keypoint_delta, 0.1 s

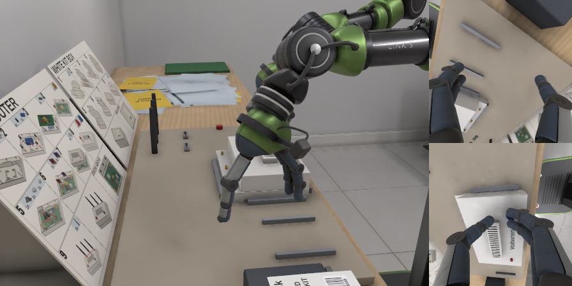R 124 327 900, -12 99 -1, 99 12 11, 21, tips 0 -20 145, 12 18 147, -12 18 147. L 70 327 558, 0 100 0, -85 0 -52, 122, tips 0 70 145, 12 -69 146, -12 -69 146. Base. Camera 435, -1 38 93, 100 1 0

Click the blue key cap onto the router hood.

R500496500492499500504501501t500500500i500505503m500506503 L498500500505501502497501497t500500500i500500501m500500500 B500500500
